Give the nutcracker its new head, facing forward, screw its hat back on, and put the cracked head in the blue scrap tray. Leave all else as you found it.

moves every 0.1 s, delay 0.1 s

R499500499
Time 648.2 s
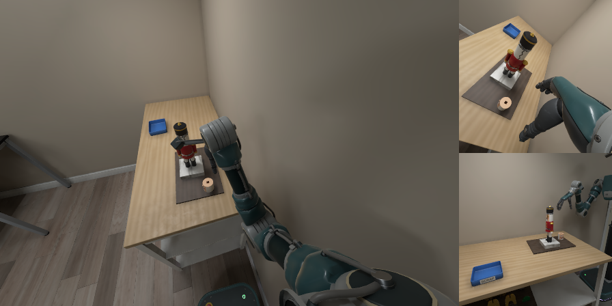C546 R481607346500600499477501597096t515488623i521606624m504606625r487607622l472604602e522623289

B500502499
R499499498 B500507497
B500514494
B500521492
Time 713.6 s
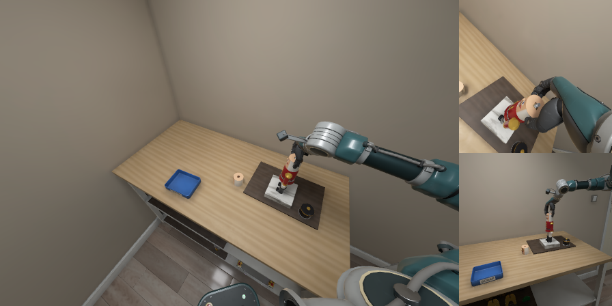C546 R562612351500600500528500596047t515514625i524576626m506576625r490543556l478542551e616559269

R500472497500499499500t500498500i500502500m500502500
R505462489500496499500t500495500i500506500m500505500r500499501l500499501
R513460480500492500500t500492500i500510500m500509500r500499502l500500503
R523473467499483500500m500508500r500498506l500499504
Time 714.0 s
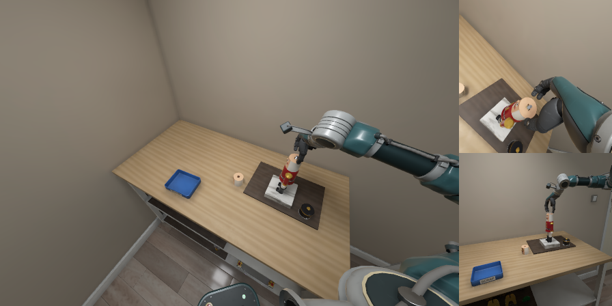C546 R563602349501600500526500597053t515511625i524579626m506580625r490543556l478542551e617556267

R530493458499475500500t500497500r500499504l501498506
R527507462499471501500r500497504e498456432
R520514471500469501500r500498503l501500502e495475451
R516520479500469501500r500499503l500500502e495487469
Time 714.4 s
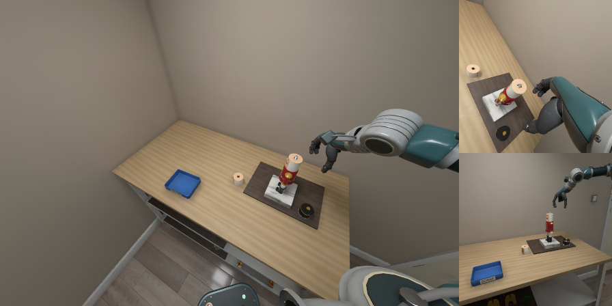C545 R574597335501600499493501600067t515506625i524587626m506587625r490540561l478540557e619537241

R514526484500469501500e499502481
R511532487500468500500r500500502l501499502e503516494
R507539490501465500500r500501502e505523507
R504548492500463500500e506525518
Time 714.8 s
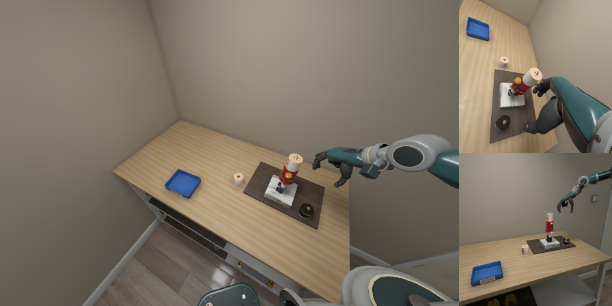C546 R580608328500600500449500586067t515506625i524587626m506587625r490539564l478540559e619537232

R502554494500465500500
R502556495500467500500
R502557496501472500500
R501556496501478500500
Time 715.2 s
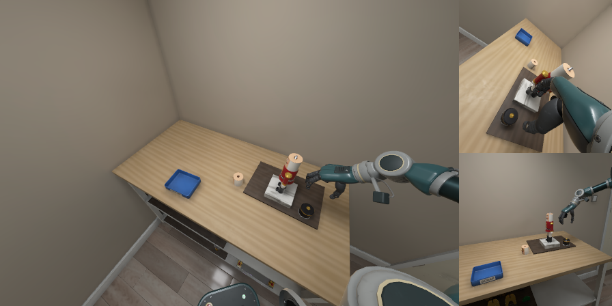C546 R582633324500600500411500546067t515506625i524587626m506587625r490540566l479539560e621549246

R501547496500486499500
R500535497500493499500
R500520498
R499508498
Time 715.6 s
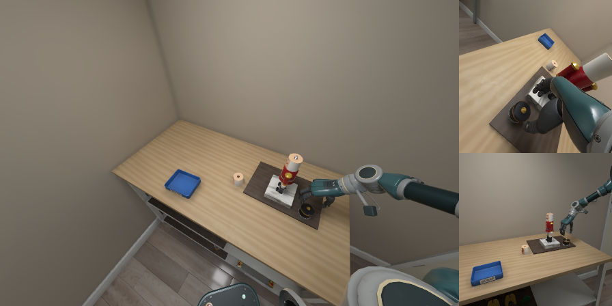C546 R583650323500600500404500529067t515506625i524587626m506587625r490540566l479539560e620553255

hold
R499499499
hold
hold
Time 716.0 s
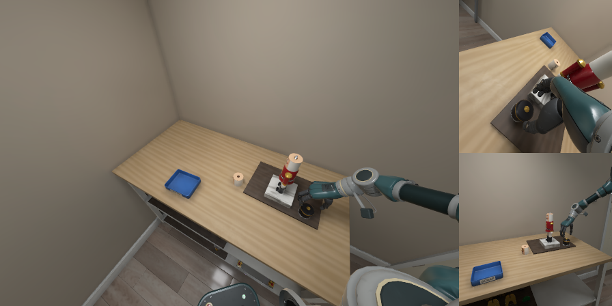C546 R583653323500600500404500529067t515506625i524587626m506587625r490540566l479539560e620554256

hold
hold
R499508500
R499517500
R499521500
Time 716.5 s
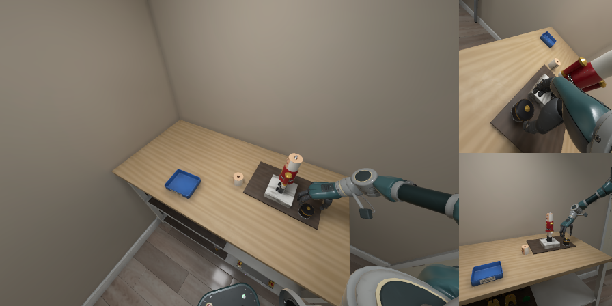C546 R583655324500600500404500529067t515506625i524587626m506587625r490540566l479539560e620554257

R499521500
R499520499
R499517498
R499511499
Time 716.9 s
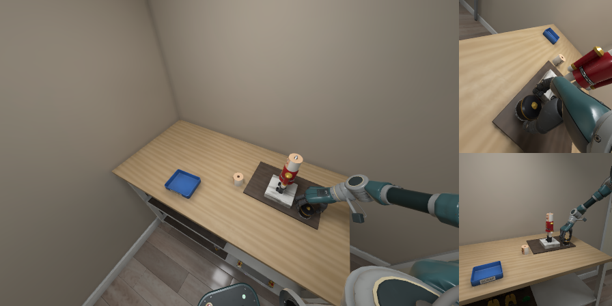C546 R583665324500600500404500529067t515506625i524587626m506587625r490540566l479539560e618558263

R499505499
hold
hold
hold
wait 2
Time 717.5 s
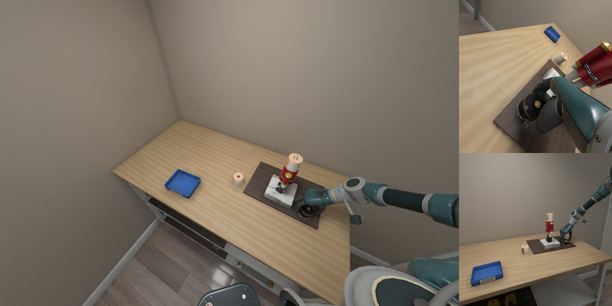C546 R583667324500600500404500529067t515506625i524587626m506587625r490540566l479539560e618558264

hold
R499498499
hold
R499499499
hold
Rt500501500i500498500m500497500
Rt500507500i500492500m500492500
Rt500510500i500488500m500488500
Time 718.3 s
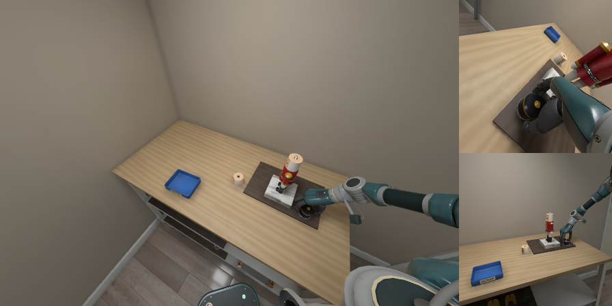C546 R583666324500600500404500529065t515506625i524586626m506586625r490540566l479539560e618558264

Rt500510500i500494500m500495500
Rt500503500i500495500m500495500
Rt500504499i499497499m500498499
Rt501515498i499491499m500492498r500501498l500500498
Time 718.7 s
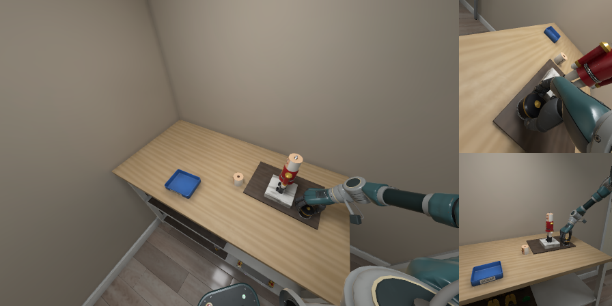C546 R583666324500600500404500529050t515512625i524578626m506577625r490540566l479539560e618558264

Rt502527495i498487498m500488497r500500497l500500497
R499497499t502528494i499486497m500488496r500500497
R499485499t502530493i498483497m500485496r500500497l501500497
R499471499500499500500r500500497
